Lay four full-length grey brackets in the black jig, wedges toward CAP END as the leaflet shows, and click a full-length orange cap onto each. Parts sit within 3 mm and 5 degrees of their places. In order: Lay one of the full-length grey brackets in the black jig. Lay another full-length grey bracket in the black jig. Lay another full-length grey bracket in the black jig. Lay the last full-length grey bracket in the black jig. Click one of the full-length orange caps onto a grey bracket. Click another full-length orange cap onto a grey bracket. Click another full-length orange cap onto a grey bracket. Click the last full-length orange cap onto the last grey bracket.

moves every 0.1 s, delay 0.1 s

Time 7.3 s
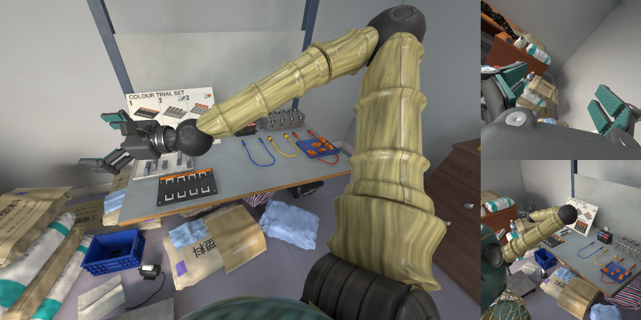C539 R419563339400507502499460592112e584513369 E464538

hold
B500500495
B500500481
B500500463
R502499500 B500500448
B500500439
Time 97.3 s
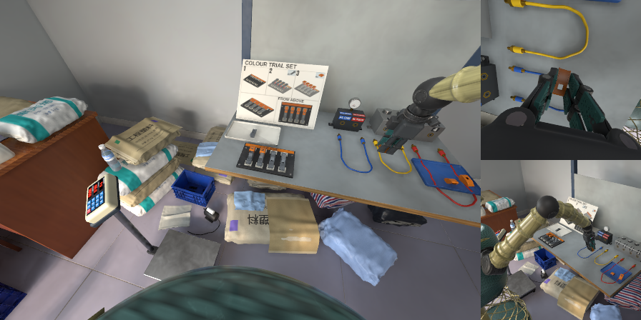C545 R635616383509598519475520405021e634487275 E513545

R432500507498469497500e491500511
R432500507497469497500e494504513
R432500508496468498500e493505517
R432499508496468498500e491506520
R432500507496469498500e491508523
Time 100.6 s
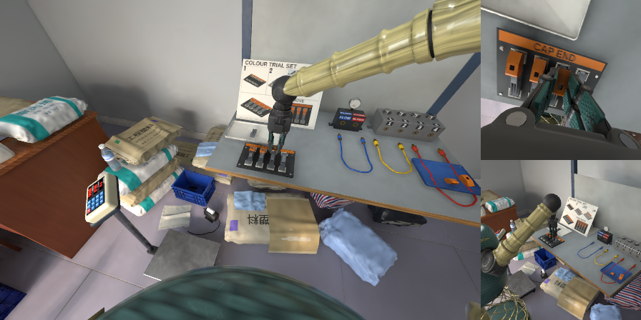C545 R538624391500600500597500476021e608503315 E513545

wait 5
R500500500
R500501500
R499502500
R499502500
R499503501
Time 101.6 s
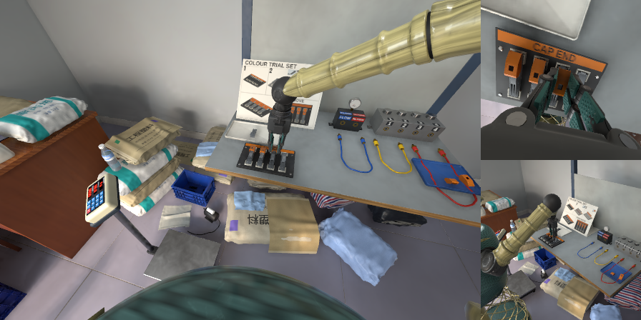C545 R538625391500600500597500476021e608503315 E513545

R499504501
R499504500
R499503500
R499503500
R499503500
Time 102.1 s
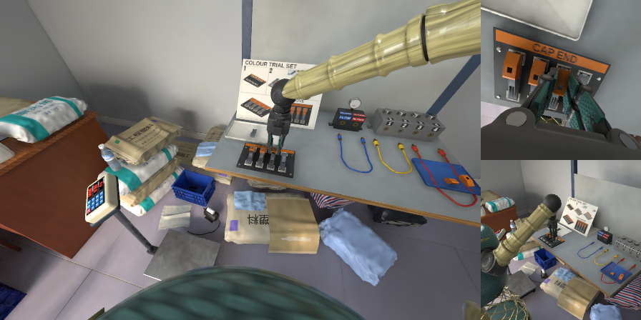C545 R537627392500600500597500476021e607504316 E513545

R500503500
R500502500
hold
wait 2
R500501500
R500504500
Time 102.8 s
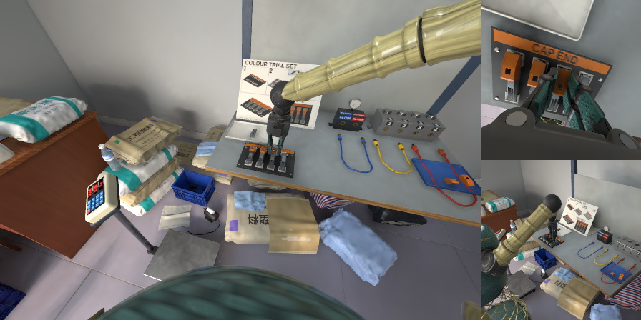C545 R537628392500600500597500476021e607505317 E513545

R500506500
R500507500
R500507500
R500509500
R500511500
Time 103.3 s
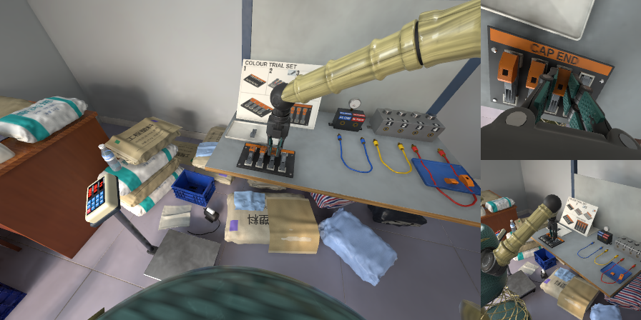C545 R537630392500600500597500476021e607506318 E513545

R500512500
R500512500
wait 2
R500507500
R500502500
R500499500
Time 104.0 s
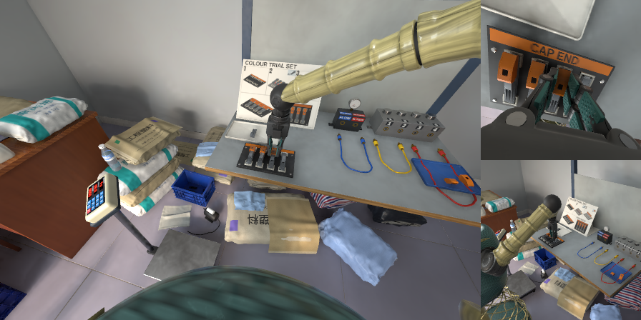C545 R537630392500600500597500476021e607506318 E513545

R500497500
R500496500
R501498500
hold
R500500500
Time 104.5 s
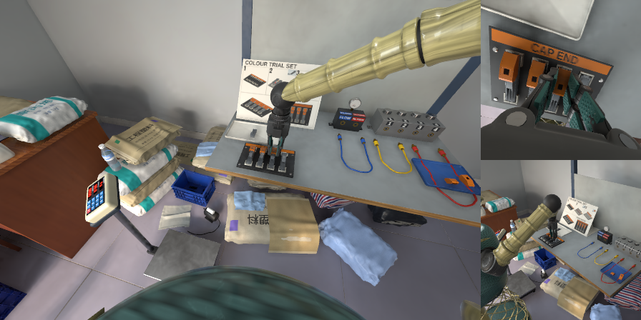C545 R537629392500600500597500476021e607505317 E513545

R500500500
R500502500
R500504500
hold
R500501500500500500512
hold
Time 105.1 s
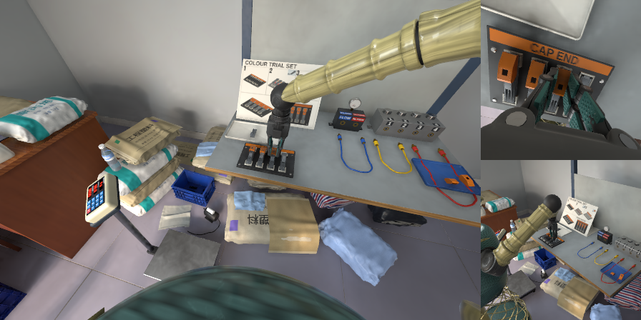C545 R537630392500600500597500476021e607506317 E513545

hold
R499500500
R499499500
R500496500
R501492500
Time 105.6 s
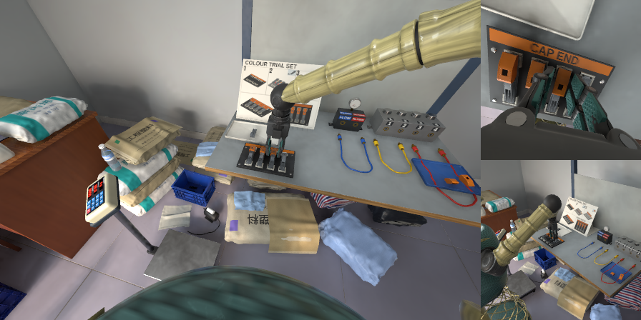C545 R537630392500600500597500476033e607505317 E513545

R503484499500502500500
R506478498501504500500
R513481497502506500500
R521489495502509500500e514491484
R531496494503514501500
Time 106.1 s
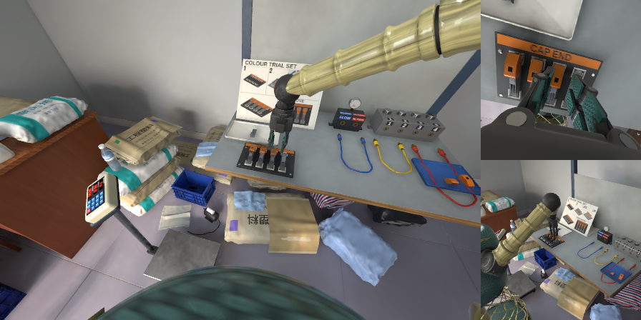C545 R542622391500600502595501469033e611500311 E513545

R540499493504519501500
R548499490505523501500
R555499489505525501500
R561500488505528501500
R565500488505530502500e520486467
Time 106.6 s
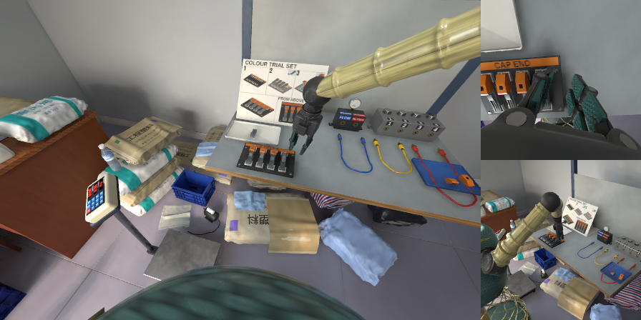C545 R567621387500599511575507435033e621492295 E513545

R566500487505530502500e519488468
R566500487505530501500e514488469
R567500487505531501500e511489472
R567499486504531502500
R568499486503531502500
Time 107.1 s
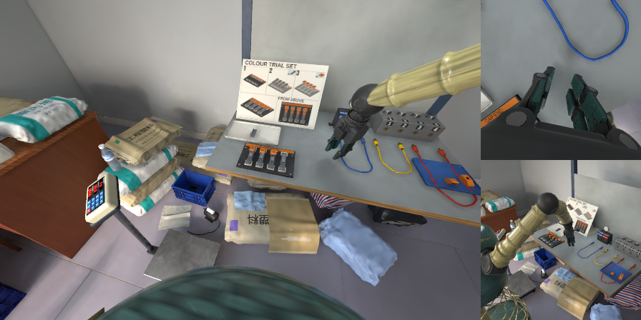C545 R603622380504598519528517405033e631487279 E513545

R568500487502531502500
R567500488501531503500
R567500487501531503500
R567500488500530503500e514505487
R566500488499530504500
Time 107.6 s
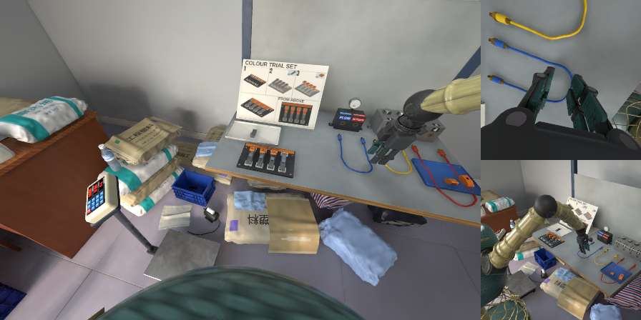C545 R640622374509598518470520407033e638488269 E513545

R567501487499531504500
R567502487499531504500
R566503487498531505500
R567505487497531505500e519519500
R565507487497530505500
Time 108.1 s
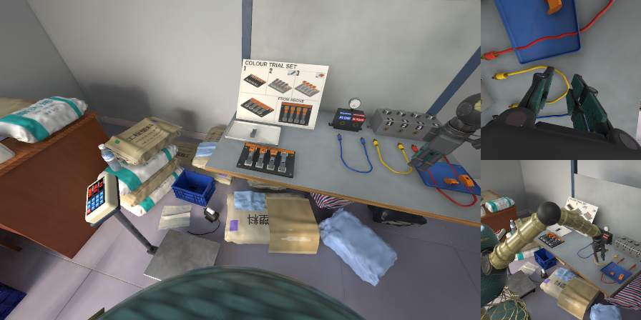C545 R676622367508599511422513438033e648495266 E513545

R561507488497528505500
R555506489497526504500
R549506491497523503500
R540507492497519503500
R532507493498515502500
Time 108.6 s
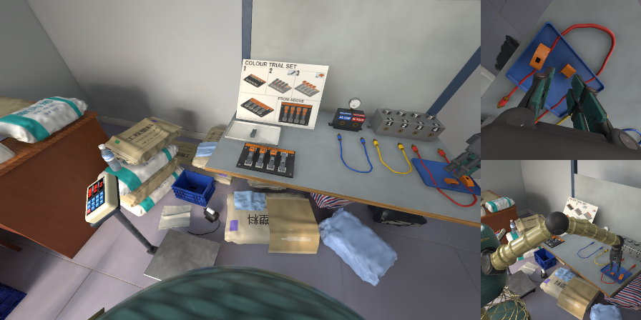C545 R707626361502600502402502482033e656507270 E513545

R523505495499510501500
R514503497499506500500
R506502499499504500500
R502501500
hold
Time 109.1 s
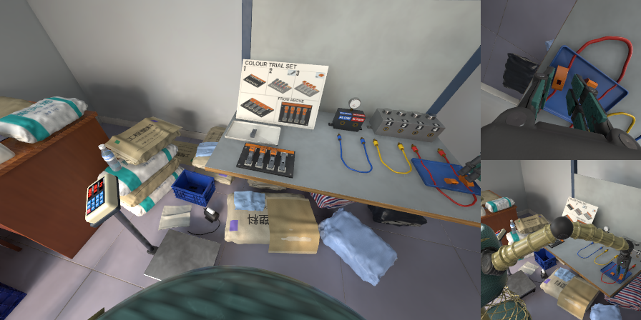C545 R716629360500600500400500496033e658511272 E513545

hold
hold
hold
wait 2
R499498500
hold
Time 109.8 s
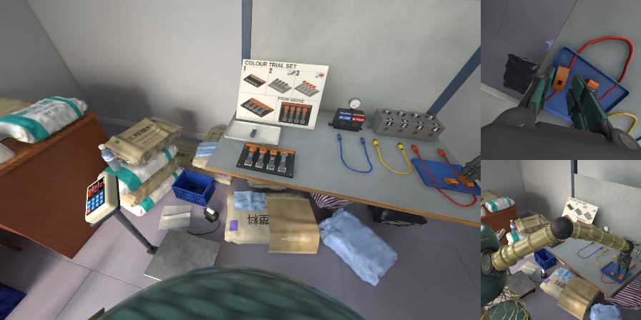C545 R716629360500600500400500496033e658511272 E513545

hold
hold
R499501500
R499503500
R500506500
R500507500
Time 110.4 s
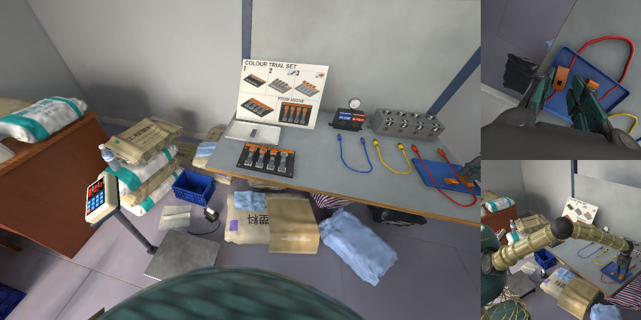C545 R716630360500600500400500496033e658512272 E513545

R500506500500501500500
R499505500
R499503500
R499502500
hold
